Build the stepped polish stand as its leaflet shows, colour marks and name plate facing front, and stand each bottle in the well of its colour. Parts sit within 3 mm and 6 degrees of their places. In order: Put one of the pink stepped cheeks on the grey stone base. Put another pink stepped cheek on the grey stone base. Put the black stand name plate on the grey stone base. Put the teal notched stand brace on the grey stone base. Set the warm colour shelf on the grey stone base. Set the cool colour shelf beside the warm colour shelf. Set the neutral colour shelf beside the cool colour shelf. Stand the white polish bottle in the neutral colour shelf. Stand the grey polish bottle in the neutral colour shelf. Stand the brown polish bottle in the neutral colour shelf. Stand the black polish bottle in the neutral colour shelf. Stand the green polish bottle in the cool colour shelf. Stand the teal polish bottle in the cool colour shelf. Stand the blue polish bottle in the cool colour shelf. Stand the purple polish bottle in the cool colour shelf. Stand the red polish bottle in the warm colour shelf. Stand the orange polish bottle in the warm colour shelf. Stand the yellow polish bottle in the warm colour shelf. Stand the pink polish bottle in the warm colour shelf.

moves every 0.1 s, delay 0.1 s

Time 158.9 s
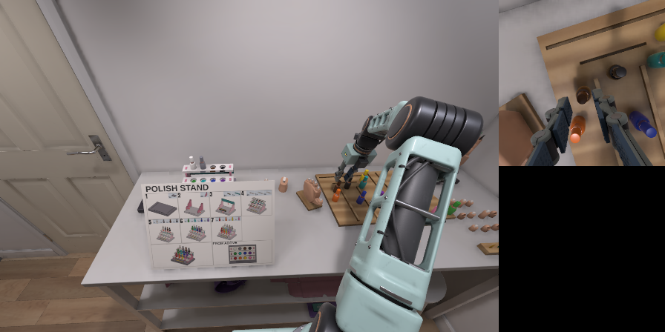C540 R603651407500598521600500503030e572542320 E498540

R500520501
R500517501500500500479
R500509500
R499504500
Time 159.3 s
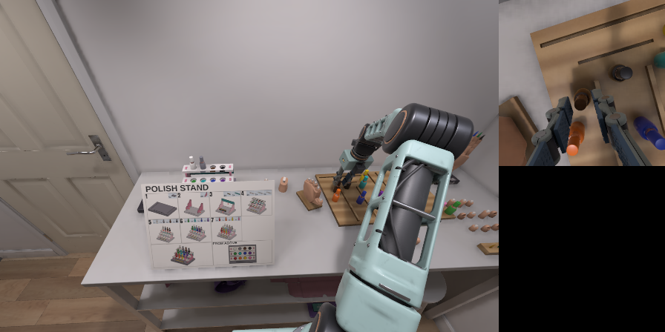C540 R603658407500598521600500503025e573546322 E498540

hold
hold
hold
R499491500500500500494
R497479501
